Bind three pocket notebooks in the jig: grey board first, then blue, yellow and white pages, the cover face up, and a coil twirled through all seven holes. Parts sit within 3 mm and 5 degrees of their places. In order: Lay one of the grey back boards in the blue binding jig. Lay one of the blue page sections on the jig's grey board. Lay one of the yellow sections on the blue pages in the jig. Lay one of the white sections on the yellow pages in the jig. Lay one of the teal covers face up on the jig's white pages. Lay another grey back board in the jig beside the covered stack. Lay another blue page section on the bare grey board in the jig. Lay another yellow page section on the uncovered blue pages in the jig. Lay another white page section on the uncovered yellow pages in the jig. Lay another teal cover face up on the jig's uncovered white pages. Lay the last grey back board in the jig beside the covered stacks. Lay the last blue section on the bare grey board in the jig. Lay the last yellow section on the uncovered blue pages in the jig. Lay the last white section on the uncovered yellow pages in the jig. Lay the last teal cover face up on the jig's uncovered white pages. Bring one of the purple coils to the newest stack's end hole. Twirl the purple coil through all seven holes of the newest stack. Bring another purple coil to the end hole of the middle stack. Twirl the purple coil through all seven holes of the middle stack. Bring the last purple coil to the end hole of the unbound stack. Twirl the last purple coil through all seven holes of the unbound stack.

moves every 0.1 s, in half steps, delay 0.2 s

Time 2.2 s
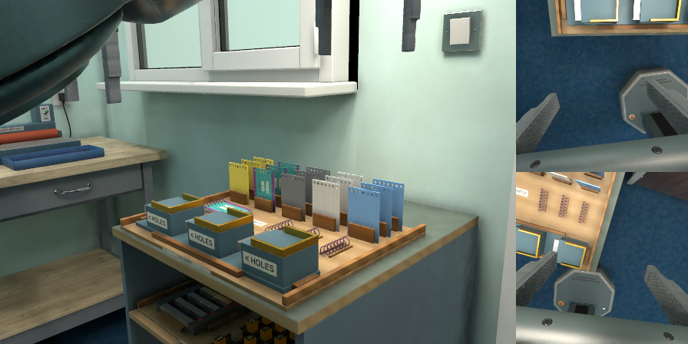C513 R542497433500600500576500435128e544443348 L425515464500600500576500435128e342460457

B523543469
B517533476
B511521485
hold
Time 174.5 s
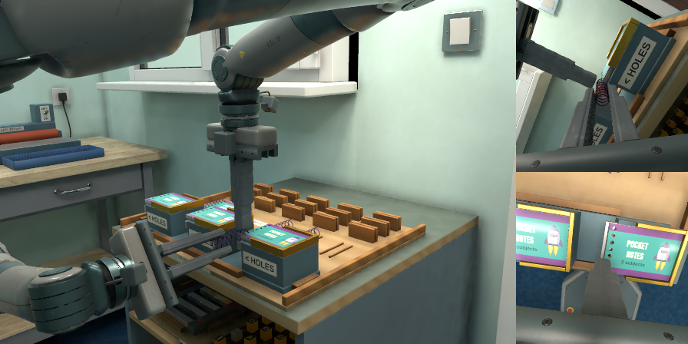C513 R492569436499600500569500428000e540473371 L485572428573500569526592472019e374584437

L502498500609500600500e540474543
L502498500609500600500
L502498500609500600500e542472541
L502500500609500602500
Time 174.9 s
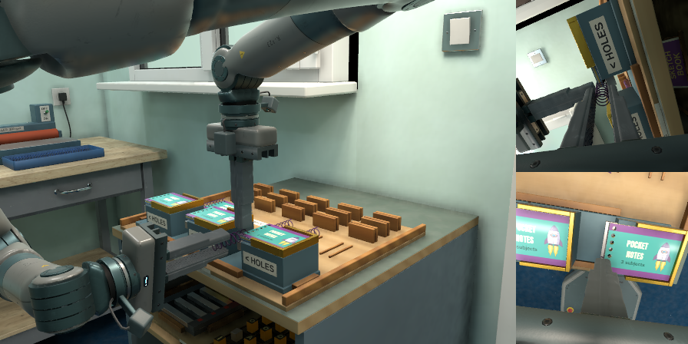C513 R492569436499600500569500428000e540473371 L485572428572500569472591530019e379580444

L500498500609500602500e546470540
L500498500607500602500
L500498500607500600500e548468538
L502498500607500600500
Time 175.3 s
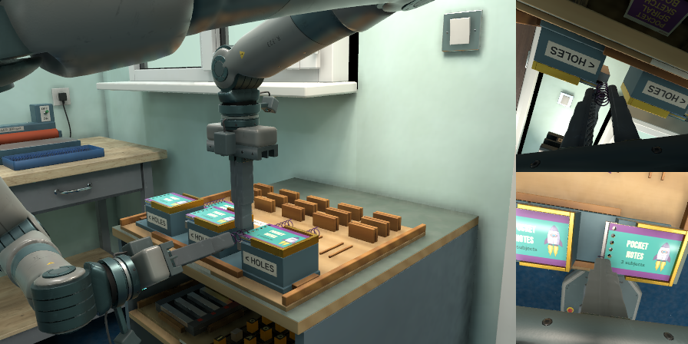C513 R492569436499600500569500428000e540473371 L485572429572500569435532569019e386576450

L502498500609502600500e551464535
L502498500609500602500
L500498498609500602500e557458532
R499502496 L500498498605500599500
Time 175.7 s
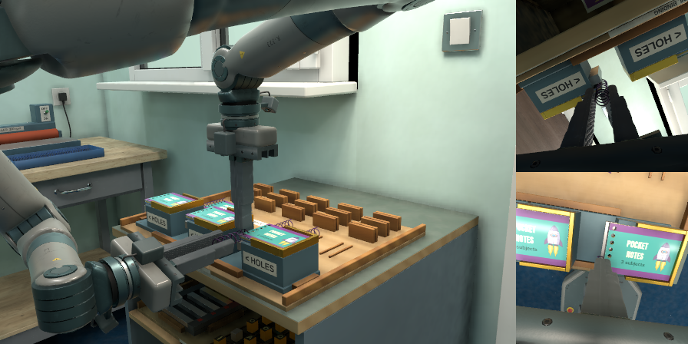C513 R492569436499600500569500428000e540473371 L485572429573500569439453564019e394571455

R499506496 L500498500586500581500e535472519
R499510496 L500498500563500558500e509492507
L500498500537500535500
L500498498
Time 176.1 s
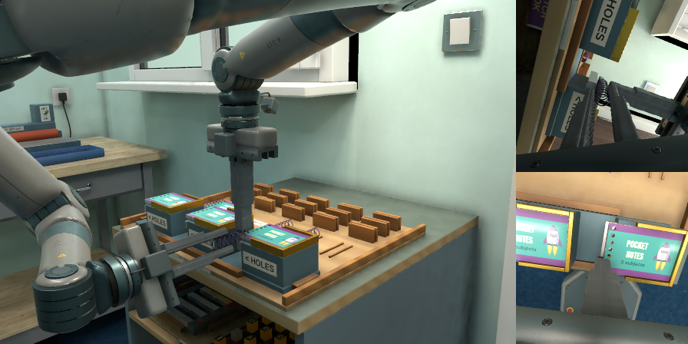C513 R492570435499600500569500428000e540473371 L485572429573500569474407527019e400566458

hold
hold
hold
hold
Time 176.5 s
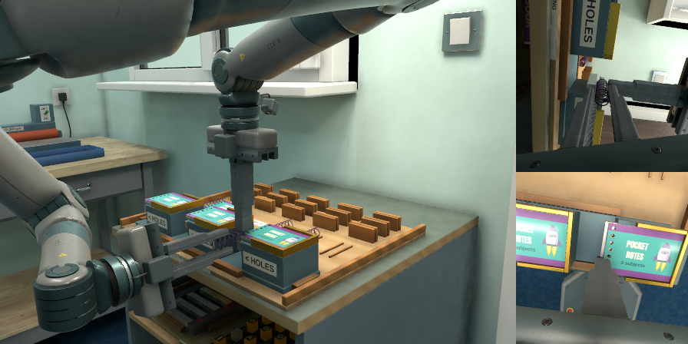C513 R492570435500600500569500428000e540473371 L485572429573500569481404520019e399567458

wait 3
L502498498
hold
hold
L500498498500500500509
hold
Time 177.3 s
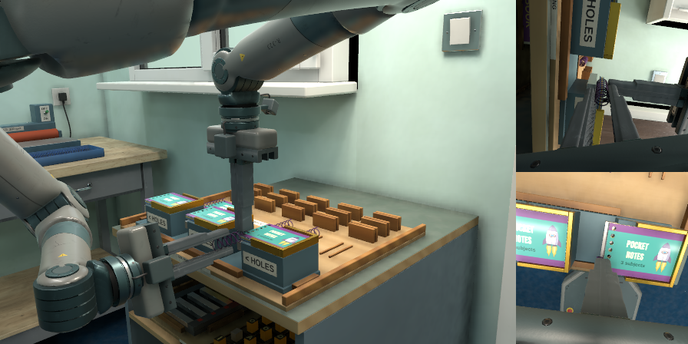C513 R492570435500600500569500428000e540474371 L486572429573500569481404520020e400567458

hold
R500502498
L500498498481500482500
L500498498447500451500
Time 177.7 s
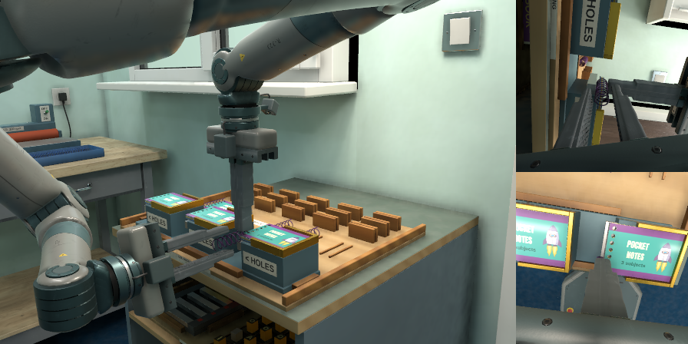C513 R492570436499600500569500428000e540474371 L486572429573500569481404520029e400567458

L500498498416500421500e453530478
L500498498396500403500
L500498498389500396500e445534469
L500498498386500395500
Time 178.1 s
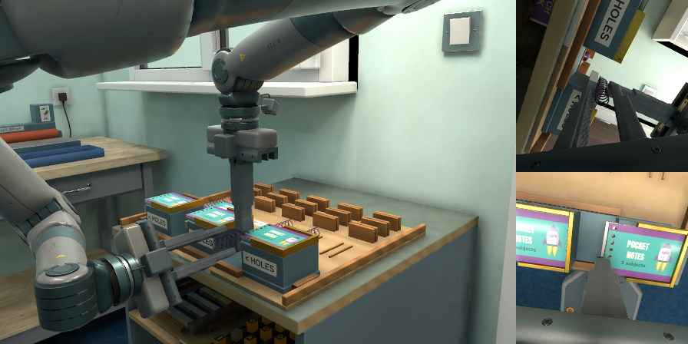C513 R492570436499600500569500428000e540474371 L486572429573500569452429551029e394571455

L500498498386500393500e451532468
L498498498386500393500
L498500498386500393500e457528466
L500498498386498393500
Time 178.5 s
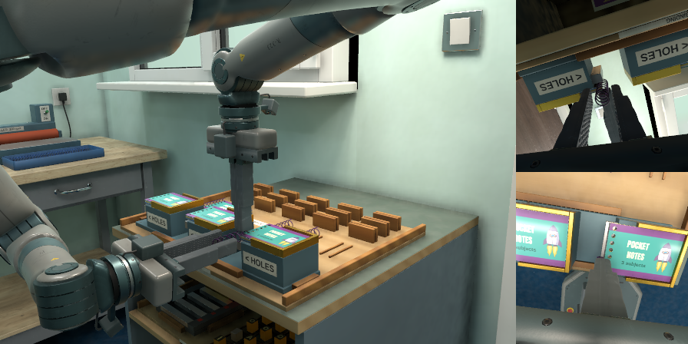C513 R492570436499600500569500428000e540474371 L486572429573500569432507573029e385577449

L500498498386498393500e463524463
L500498498386500393500
L500498498386500393500e463522465
L500500498384500393500
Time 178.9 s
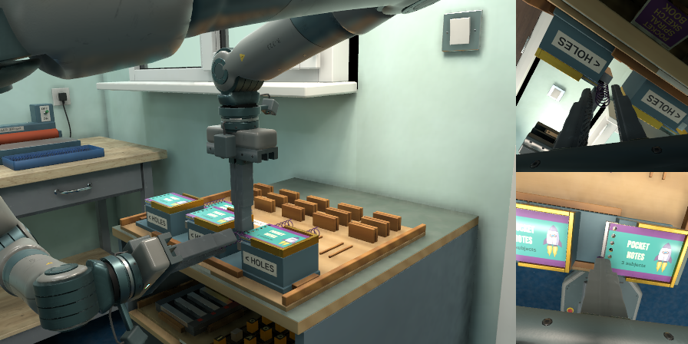C513 R492570436499600500569500428000e540474371 L486572429572500569459581543029e379581443

L500500498384500393500e468522460
L500498498384500393500
L498498498386500393500e470518460
L497498496386500393500
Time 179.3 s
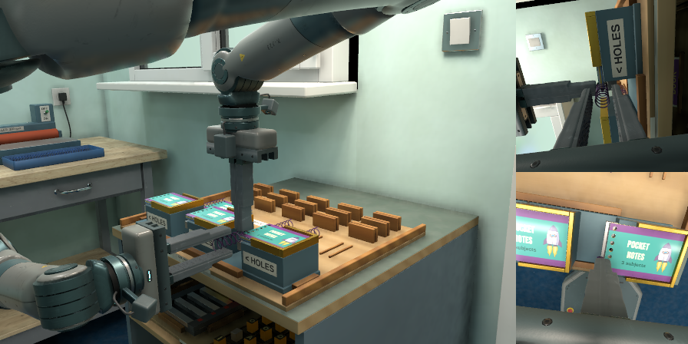C513 R492570436499600500569500428000e540474371 L486572429573500569516597483029e373585436

L499498496386500395500e472516457
L499500496384500395500
L500498498384500393500e476514457
L500500498384500393500
